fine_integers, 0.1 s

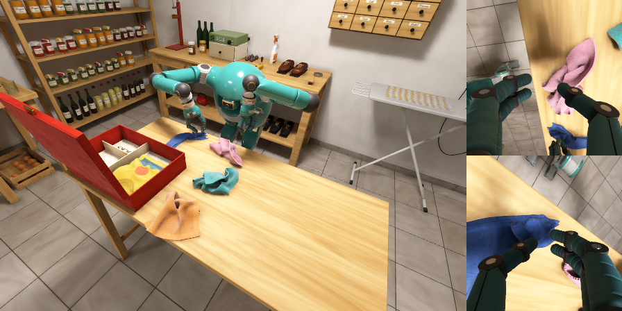R 463 -2 53, -18 22 -96, -59 76 28, 17, tips 0 -18 146, 12 16 147, -12 16 147. L 443 273 140, -1 -1 -100, 99 -17 -1, 35, tips 0 27 145, 12 -25 147, -12 -26 147. Base. Camera 1271 660 714, -68 -37 -63, -51 86 5
46334,-241,5265,9737,-28528,-4091,1669,0,-1777,14589,1152,1580,14666,-1151,1624,14698,44314,27284,13950,24023,20239,-145,3479,0,2662,14521,1152,-2504,14689,-1151,-2551,14670,0,0,0

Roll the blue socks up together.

46113,37,5262,9840,-28815,-3360,1699,0,-1783,14591,1152,1569,14671,-1151,1602,14710,44317,27280,13949,24021,20239,-145,3457,0,2694,14522,1152,-2478,14686,-1152,-2561,14665,22,-3,0
